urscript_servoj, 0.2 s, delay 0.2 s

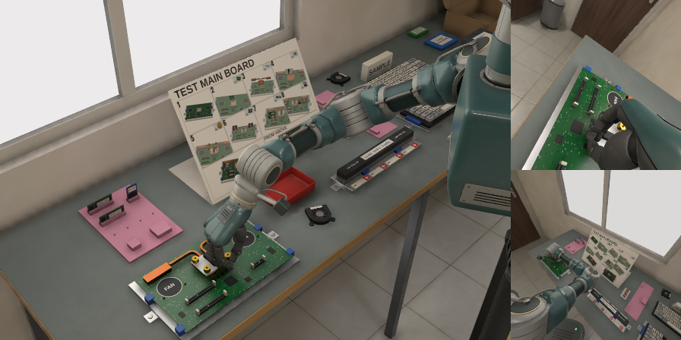R joints 50 17 -70 93 44 -66 17, 499 121 851, -7 -6 -100, 63 77 -9, 0, tips 16 45 121, 23 55 124, 9 63 127, -10 40 59, -21 39 54. Torso joints 732. Base. Camera 192 947 1802, 23 -75 -63, -96 -29 0
servoj([0.8768, 0.2945, -1.2164, 1.6210, 0.7761, -1.1543, 0.3034])
rq_move(255)
set_thumb([0.016, 0.045, 0.121])
set_index([0.023, 0.055, 0.124])
set_middle([0.009, 0.063, 0.127])
set_ring([-0.010, 0.040, 0.059])
set_little([-0.021, 0.039, 0.054])
set_torso([0.732])
set_base([0.000, 0.000, 0.0000])

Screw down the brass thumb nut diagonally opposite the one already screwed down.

servoj([0.8237, 0.2605, -1.1878, 1.6606, 0.5014, -1.3025, 0.6981])
rq_move(254)
set_thumb([0.016, 0.047, 0.121])
set_index([0.023, 0.053, 0.123])
set_middle([0.006, 0.054, 0.123])
set_ring([-0.010, 0.042, 0.059])
set_little([-0.021, 0.041, 0.053])
set_base([0.001, 0.000, -0.0040])
